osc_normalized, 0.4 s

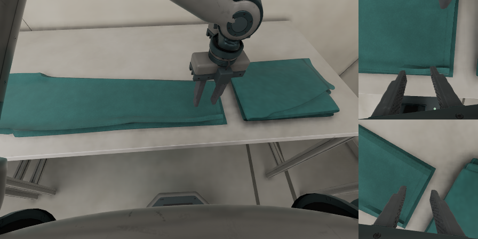R 582 -168 101, -8 7 -99, 28 -96 -9, 48. L 441 -101 101, 5 9 -99, 16 -98 -8, 48. Base. Head -3 57. Camera 125 -5 493, 54 -3 -84, -5 -100 0

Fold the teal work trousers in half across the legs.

[0.045, 0.041, -0.045, 0.000, 0.026, -0.266, 0.25, -0.031, -0.205, -0.045, 0.029, -0.010, -0.158, 0.25, 0.000, 0.000, 0.000, 0.000, 0.000]
